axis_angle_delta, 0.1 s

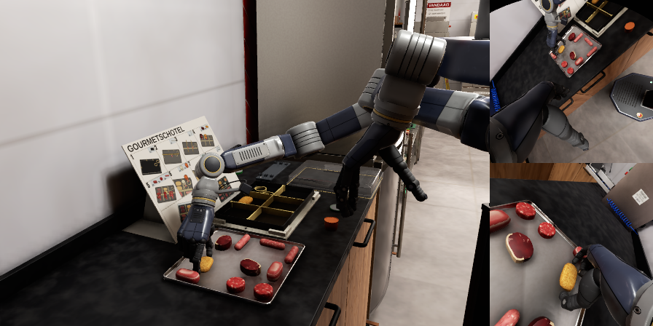R 627 -69 14, 0 0 -100, 32 95 0, 43, tips 15 7 119, 15 86 120, 6 44 74, -10 40 66, -21 39 60. L 303 186 272, -30 22 -93, -76 53 37, 96, tips 15 12 123, 21 -106 124, 4 -106 125, -13 -107 122, -28 -104 102. Base. Camera 567 792 549, -5 -95 -31, -100 6 -3

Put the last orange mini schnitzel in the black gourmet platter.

right position: 0.0 -0.1 -0.5; rotation: -0.52 0.85 -0.13 0.1; gripper: 3.8; thumb: 0.0 0.5 -0.6; index: 0.0 -0.5 -0.7; middle: 0.0 0.0 0.0; ring: 0.0 0.1 0.0; little: 0.0 0.0 0.0
left position: 0.0 0.0 0.0
base: 0.0 0.0 0.0
